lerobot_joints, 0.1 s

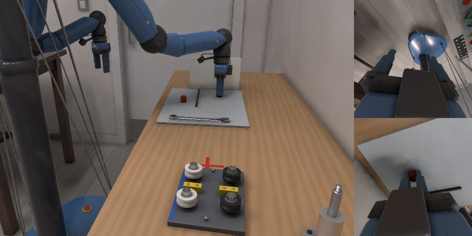R joints 1 28 65 0 -92 45, 601 -228 31, 0 0 -100, -72 -69 0, 20. L joints 10 -24 134 0 -111 -10, 276 250 87, 0 0 -100, 0 -100 0, 94. Torso joints 777. Base. Camera -268 -1132 427, 54 75 -38, 81 -58 0
{"right_j1.pos": 1.3, "right_j2.pos": 27.8, "right_j3.pos": 64.8, "right_j4.pos": 0.0, "right_j5.pos": -92.4, "right_j6.pos": 45.0, "right_grip.pos": 21, "left_j1.pos": 9.9, "left_j2.pos": -23.6, "left_j3.pos": 134.1, "left_j4.pos": 0.0, "left_j5.pos": -110.6, "left_j6.pos": -9.9, "left_grip.pos": 100, "t1.pos": 776.6, "forward.pos": 0.0, "left.pos": 0.0, "turn_left.pos": 0.0}

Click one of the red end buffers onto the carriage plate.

{"right_j1.pos": 1.3, "right_j2.pos": 27.7, "right_j3.pos": 67.5, "right_j4.pos": 0.0, "right_j5.pos": -95.0, "right_j6.pos": 45.0, "right_grip.pos": 0, "left_j1.pos": 10.0, "left_j2.pos": -23.6, "left_j3.pos": 134.2, "left_j4.pos": 0.0, "left_j5.pos": -110.6, "left_j6.pos": -10.0, "left_grip.pos": 100, "t1.pos": 776.7, "forward.pos": -0.1, "left.pos": -0.1, "turn_left.pos": 0.0}
